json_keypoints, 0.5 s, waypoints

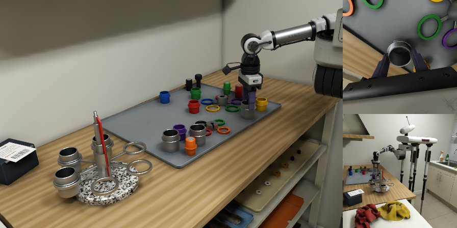R 578 -152 60, 0 0 -100, 78 -62 0, 50. Base. Camera 9 853 541, 63 -65 -41, -73 -68 -5
{"arm": {"points": [578.4, -152.4, 179.7, 551.0, -130.5, 59.7, 605.9, -174.3, 59.7]}, "base": [0.0, 0.0, 0.000]}

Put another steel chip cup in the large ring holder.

{"arm": {"points": [584.8, -110.2, 234.3, 560.9, -91.0, 114.6, 607.5, -127.7, 114.1]}, "base": [-0.2, 0.2, 0.000]}
